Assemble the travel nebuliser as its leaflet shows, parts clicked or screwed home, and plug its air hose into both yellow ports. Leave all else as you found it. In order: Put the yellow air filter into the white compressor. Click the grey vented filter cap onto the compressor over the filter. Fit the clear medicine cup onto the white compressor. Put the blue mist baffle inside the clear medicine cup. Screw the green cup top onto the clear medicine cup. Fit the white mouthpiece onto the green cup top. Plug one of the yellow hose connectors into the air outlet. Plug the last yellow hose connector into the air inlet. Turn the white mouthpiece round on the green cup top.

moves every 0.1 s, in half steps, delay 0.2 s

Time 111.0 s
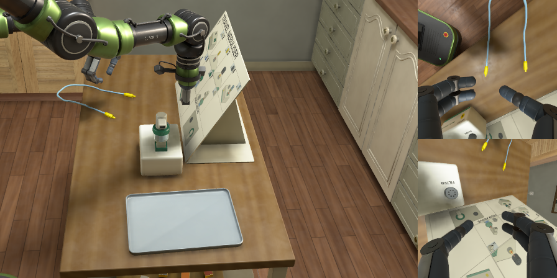C536 R490692576491580559489440579049t500466645i512533646m488533646e431615500 L429707609500600500555500583036t500527629i512474630m488475630e342637556

hold
R499502498 L498502499
R499512498e505506503 L498514499e503512503
R499528498e505524503 L498530499e503530503
R496546499e505540505 L498546499e503546503
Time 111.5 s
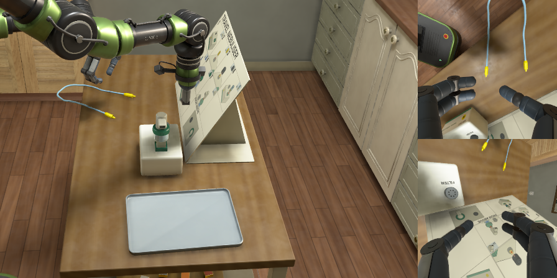C536 R490693576491580559489440579049t500466645i512533646m488533646e431615500 L429708609500600501556500583036t500527629i512474630m488475630e342637556

R498560499e509544506 L498560499e505552503
R498562499e509544506 L498564499e505554503
R498558499e507546506 L498560499e505554503
R499554498e505548503 L498556499e503554503
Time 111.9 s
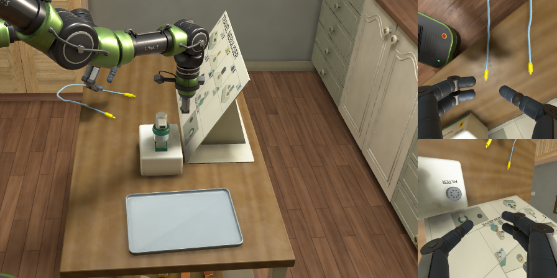C536 R490703576491580559489440579049t500466645i512533646m488533646e432623500 L429718609500600500556500583036t500527629i512474630m488475630e342645556

R497550497e505550503 L499552498e503554503
R497550497e505548503 L499550498e503552503
R497550497e505546503 L499550498e503552503
R498550499e505546503 L498550499e503552503
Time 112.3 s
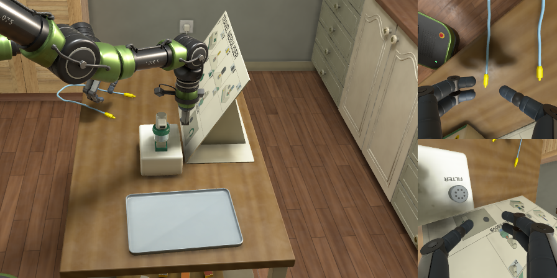C536 R490711576491580559489440579049t500466645i512533646m488533646e432632500 L429726609500600501556500583036t500527629i512474630m488475630e342654556

R498544499e503550503 L498544499e501554502
R498532499e502546501 L498532499e501548502
hold
hold
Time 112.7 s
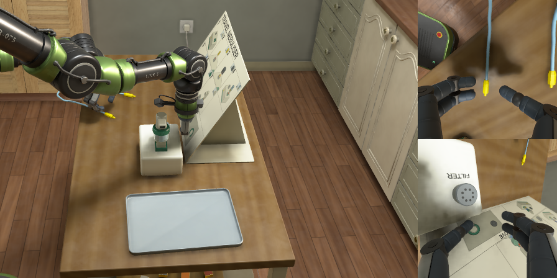C536 R490719576491580559489440579049t500466645i512533646m488533646e432640500 L429734609500600500556500583036t500527629i512474630m488475630e342662556

hold
hold
L504514493498498499500t500495500i500505500m500505500
L509526488498496499500
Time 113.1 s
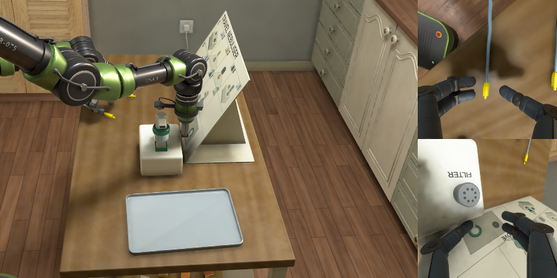C536 R490719576491580559489440579049t500466645i512533646m488533646e431642500 L428735609500600500556500583036t500527629i512474630m488475630e342664556

L512534487t500495500
L507532487500496500500t500498499
L504526493t500492496i500506498m500506498
L501520496t500497499i500502500m500502500
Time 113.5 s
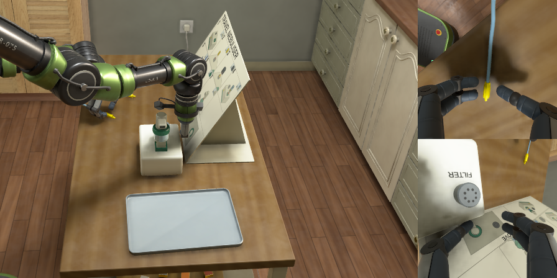C536 R490720576491580559489440579049t500466645i512533646m488533646e431642500 L430739607500600500554501584026t500522629i512479630m488479630e344663557

Lt500493497i500505498m500505498
Lt500503502i500498501m500498501
Lt500505503
Lt500507504i500496502m500496502
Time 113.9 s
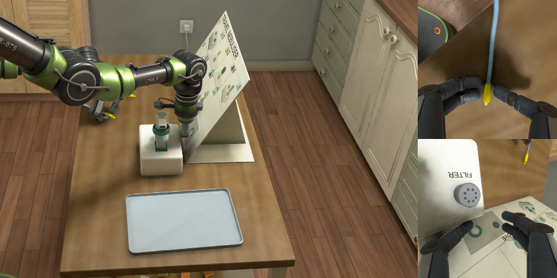C536 R490719576491580559489440579049t500466645i512533646m488533646e431642500 L431741607500600500554500584017t500516626i512483629m488483629e345663557

Lt500507504
Li500497502m500497502
Rt500499500 L496506499t500498503i500504501m500504501
Lt500497501
L496508499i500505500m500505500
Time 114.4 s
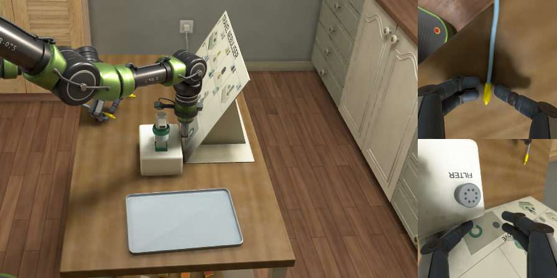C536 R490719576491580559489440579049t500466645i512533646m488533646e432642500 L431741607500600500554500584022t500519628i512480631m488480631e345663557

Lt500496501i500506500m500506500
Lt500496501i500505500m500505500
Li500505500m500505500
Lt500496501i500505500m500505500
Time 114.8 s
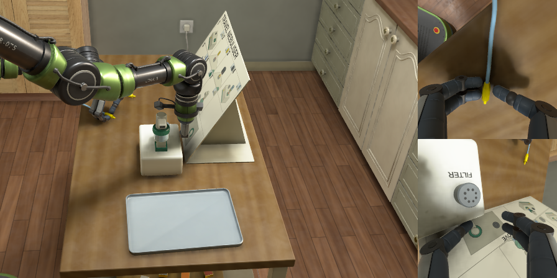C536 R490720576491580559489440579050t500466645i512533646m488533646e432642500 L431741607500600500554500584013t500515628i512486631m488486631e345663557

Lt500501501i500505500m500500499
Lt500499500i500501499m500502499
Lt500496497i500503497m500504497
Lt500491495i500505496m500508496
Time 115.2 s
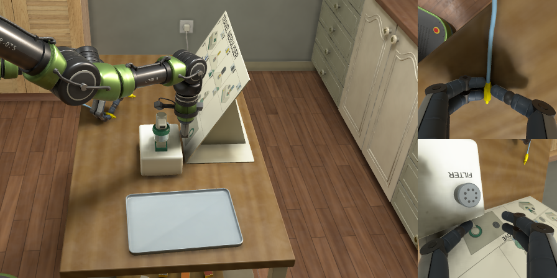C536 R490719576491580559489440579050t500466645i512533646m488533646e432642500 L431741607500600500554500584008t500514629i512490631m488488631e345663557

Lt500491495i500506496
Li500507497
hold
hold
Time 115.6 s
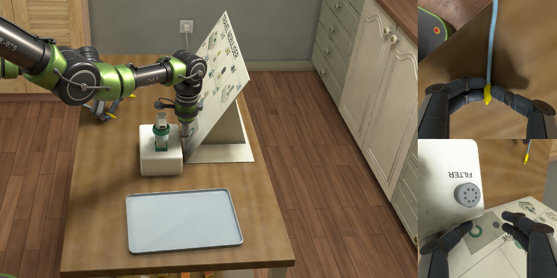C536 R490719576491580559489440579050t500466645i512533646m488533646e431642500 L431741607500600500554500584006t500512627i512490630m488489630e345663557

Li500506497
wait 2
L494498498t500488492i500510494m500511494
L493490496498498499500t500484489i500513492m500514492
L489480489494494498500i500514492
L488470476490488499500t500484489
L490468450482476499500
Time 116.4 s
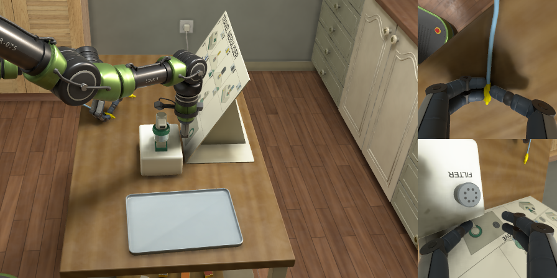C536 R490720576491580559489440579050t500466645i512533646m488533646e431642500 L430740606500600498552501585004t500511626i512490630m488489630e344663557

L500470423473466501500
L512476402467458501500
L525480391464458503500
L536482387464458505500
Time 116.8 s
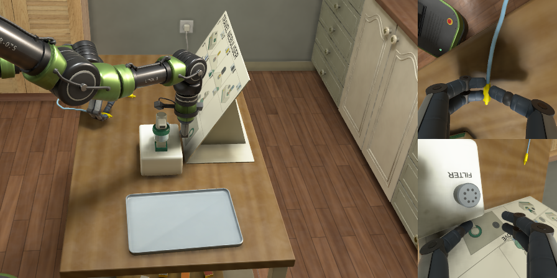C536 R490719576491580559489440579050t500466645i512533646m488533646e431642500 L430735594502599484535515592004t500510626i512490630m488489630e343664555

L544484388463460509500
L553486392462460511500
L560490398463460513500
L561494417465462514500
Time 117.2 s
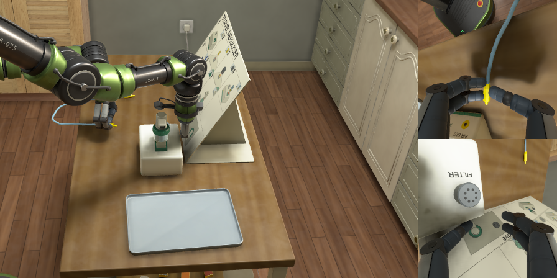C536 R490719576491580559489440579050t500466645i512533646m488533646e431642500 L438733575504593464512535593004t500510626i512490630m488489630e350662554

L559498435470468513500
L546500460479478509500
L534502480
L519502492
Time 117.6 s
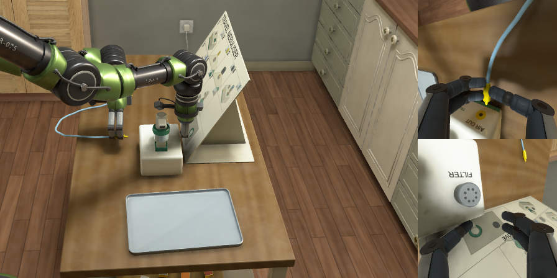C536 R490720576491580559489440579050t500466645i512533646m488533646e431642500 L447733565505587452495549587004t500510626i512490630m488489630e363655555

hold
hold
hold
hold
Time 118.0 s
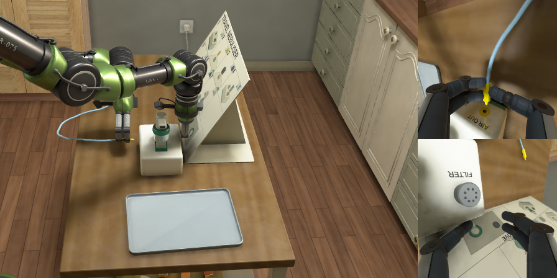C536 R490720576491580559489440579050t500466645i512533646m488533646e431643500 L449733564505586450493550586004t500510626i512490630m488489630e367653556

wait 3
L498498501
hold
hold
L506496500501498498500
L515492498
L515492498501498498500
hold
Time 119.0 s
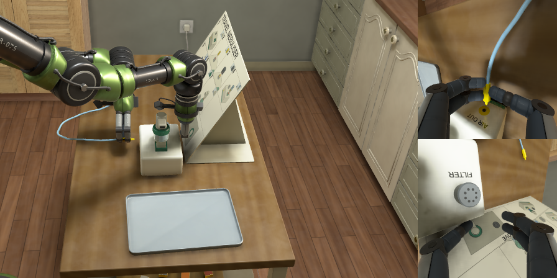C536 R490720576491580559489440579050t500466645i512533646m488533646e431642500 L451733564506587450493550586004t500510626i512490630m488489630e367652556

hold
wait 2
L500498500
L502498499
L504498499
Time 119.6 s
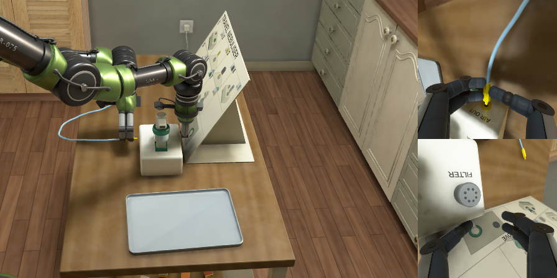C536 R490720576491580559489440579050t500466645i512533646m488533646e431643500 L452733564507587450493550586004t500510626i512490630m488489630e368651556

L506498500
R494498498 L508498500
R492498498 L510496501
hold
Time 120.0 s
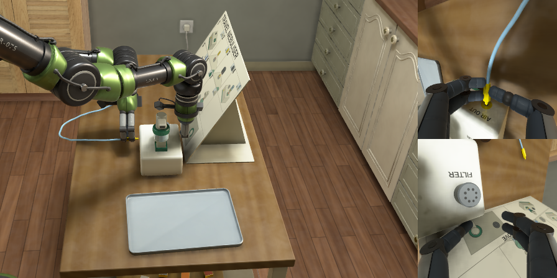C536 R490720576491580559489440579050t500466645i512533646m488533646e431643500 L453733564507587450493550586004t500510626i512490630m488489630e370650557

L506496502
L504496501
hold
hold
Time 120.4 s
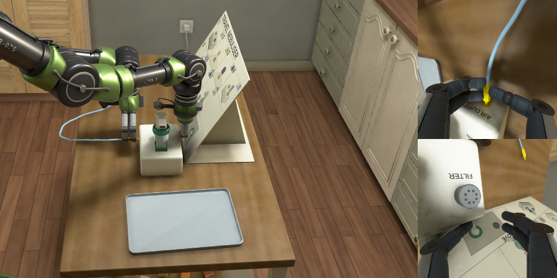C536 R490720576491580559489440579050t500466645i512533646m488533646e431643500 L454733564506587450493550586004t500510626i512490630m488489630e371649557

R490500497 L506494502
R488500497 L510494501
R486500496 L514492502
R485500496 L516492502
R482500497 L516490502
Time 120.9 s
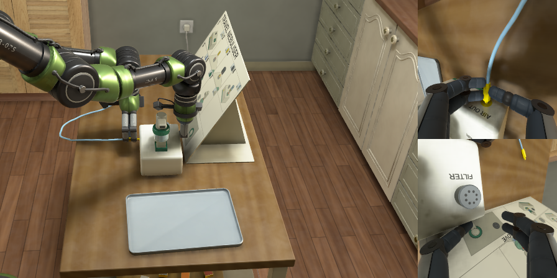C536 R490719576491580559488440579050t500466645i512533646m488533646e430644499 L454733564506587450493550586004t500510626i512490630m488489630e372649557

R480500497 L518490503
hold
Rt500501500
hold
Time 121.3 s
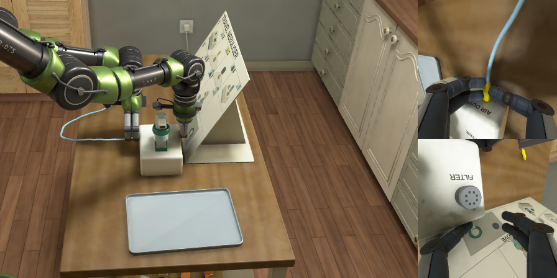C536 R489719576492580560487440579051t500465645i512533646m488533646e429645499 L456733565506587450492550586003t500510625i512490630m488489630e374647557

hold
Lt500486491m500516491
hold
R486502496
R490502497t500502500 L506492502
R497502497 L502494501
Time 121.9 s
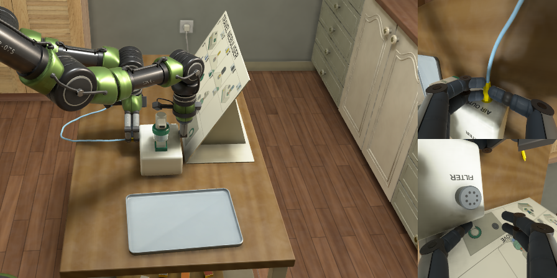C536 R489719576492580560487440579051t500465645i512533646m488533646e429645499 L456733565506587450493550586003t500509625i512490631m488489631e374647557

R502500499 L498496499
R502498499 L496496499
R502496501
hold
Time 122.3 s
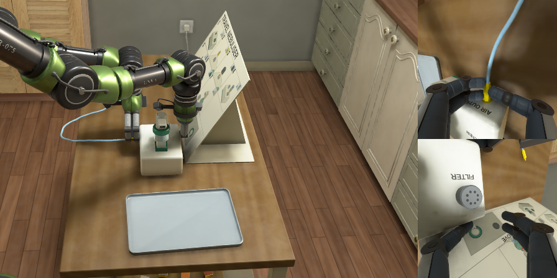C536 R490720576491580559488440579049t500467646i512533646m488533646e431643499 L456733565507587450493550586003t500510625i512490631m488489631e373648557

hold
Rt500499500
hold
Rt500495500i500504500m500504500 Lm500515490
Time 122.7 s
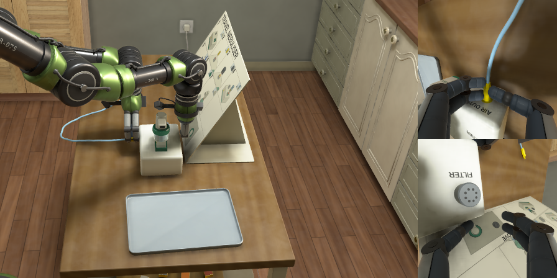C536 R490719576491580559489440579049t500466646i512533646m488533646e431643500 L456733565507587450493550586003t500510625i512490631m488489631e373648557

R499486498t500487500i500512500m500512500 L496496499500498500500t500493496i500508494m500508494
R502472494t500480500i500520500m500520500 L496496499499498502500t500506501i500495498m500495498
R503448482505498503500t500476500i500524500m500524500 L496498499499496502500t500516504i500486500m500486500
R500428467509494506500i500518500 Lt500518504i500484500m500484500
R499408448518490511500 L496498499499496502500
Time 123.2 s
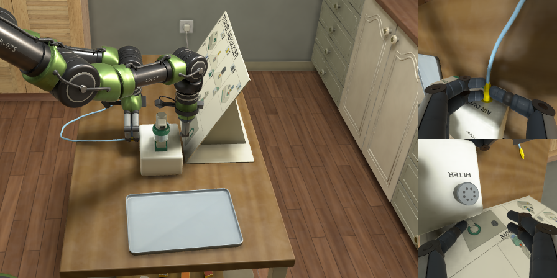C536 R491716575491580560489440579085t500448646i512550647m488550647e431644499 L456732565507586450492550586012t500515626i512486629m488486630e373648557

R495398434526486513500 Lt500506501i500494500m500494500
R493392424533484517500 L496498499499496502500t500501500i500498500m500499500
R490394419539482518500 L494496498
R489406425539482518500 L492486500
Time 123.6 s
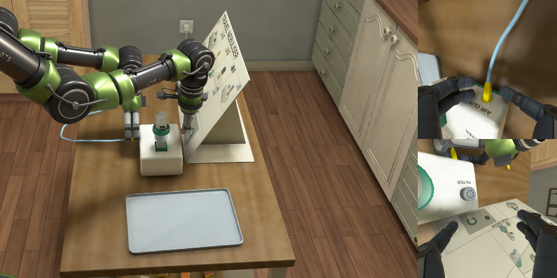C536 R491700566482571568489430570104t500439646i512560647m488560647e429650489 L456733565507586450489550586037t500528629i512474630m488474631e374647557

R485424438537484516500 L488470507
R484450459530486512500 L482454528503496503500
R484470475522490510500 L476444558507490506500
L472444592516480510500
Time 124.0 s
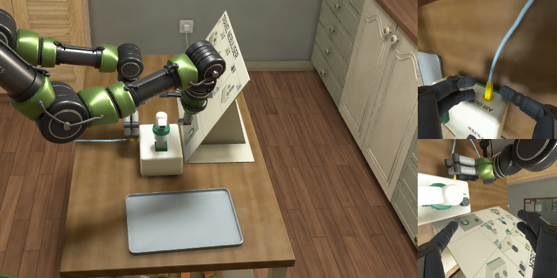C536 R489687556470554579490416554104t500439646i512560647m488560647e428654480 L454729566507587451488550586036t500527629i512474630m488474631e371649557

L468448620525470515500
R496498501502500501500 L466458638530462518500
L468464645535458517500
L469468647535456516500
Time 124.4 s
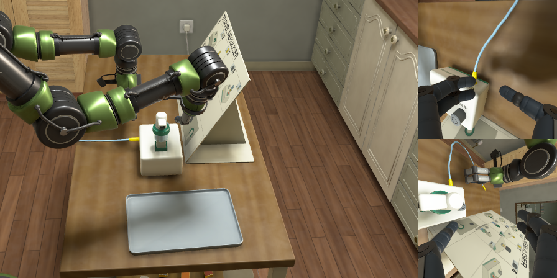C536 R487685554466549581492413549104t500439646i512560647m488560647e428654479 L449720586507593464469536588036t500527629i512474630m488474631e370650562

L469472647536454514500
L469476647536452512500
L470478643539450510500
L474482630538454506500
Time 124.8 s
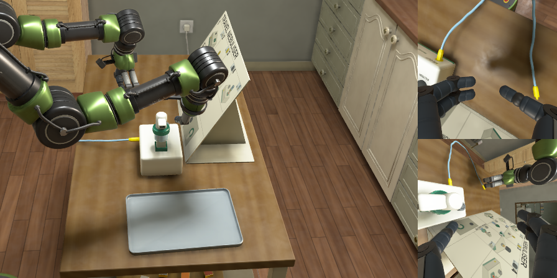C536 R487685554466549581492413549104t500439646i512560647m488560647e428654479 L445716608506598482447519583036t500527629i512474630m488474631e373645568

L478488608532460504500
L482494576522472502500
L487496550514484502500
L491498527506492500500
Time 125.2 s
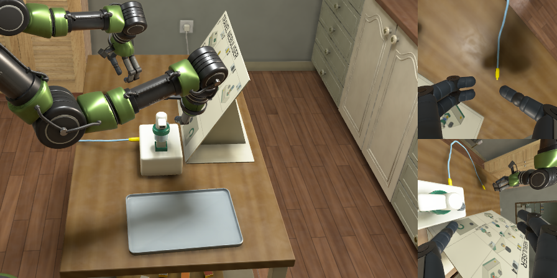C536 R487685554466549581492413549104t500439646i512560647m488560647e428654479 L442715628505600502429503570036t500527629i512474630m488474631e376639575

hold
hold
hold
hold
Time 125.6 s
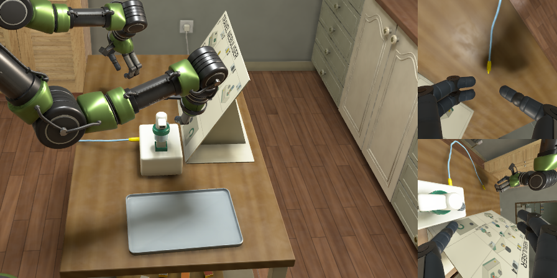C536 R487685554466549581492413549104t500439646i512560647m488560647e428654479 L441715631505600504426501567036t500527629i512474630m488474631e377638577

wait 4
R496502499 L497502497
R496514499e503514503 L497514497e504512501
R496532499e503532503 L496532499e506530502
R498550499e503548503 L496550499e505542503
R498562499e504552501 L498562499e509542504
R500562500e504552501 L498562499e509542504
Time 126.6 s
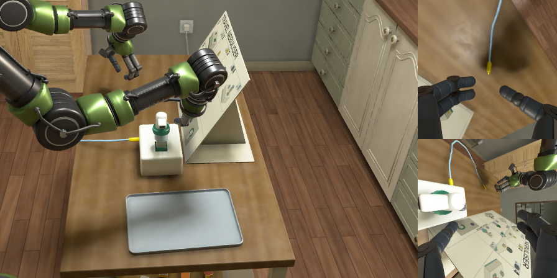C536 R487689554466549581492413549104t500439646i512560647m488560647e428659479 L441718631505600504426501568036t500527629i512474630m488474631e377642577

R498558499e504552501 L498556499e507546504
R499554498e504552501 L496552499e506550502
R496548499e503552503 L496548499e504550501
R498538499e505550503 L496538499e500554500
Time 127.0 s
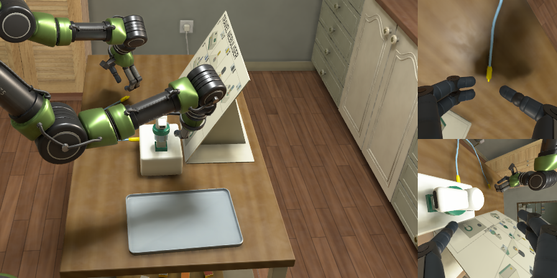C536 R487700554466549581492413549104t500439646i512560647m488560647e428668479 L441729631505600504426501568036t500527629i512474630m488474631e378650577

R498522499
hold
hold
hold
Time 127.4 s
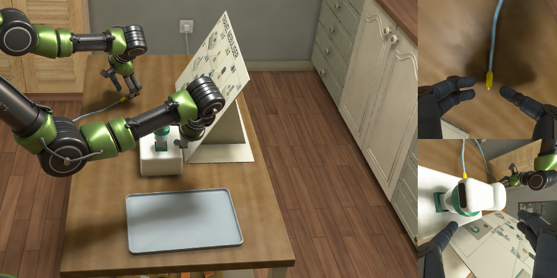C536 R487705554466549581492413549104t500439646i512560647m488560647e428674479 L441734631505600504426501567036t500527629i512474630m488474631e377658576

L489514495502498501500t500495500i500505500m500505500
L486526492502496501500
L484534492t500495500m500505500
L487532493502496501500t500498499i500501499m500502499
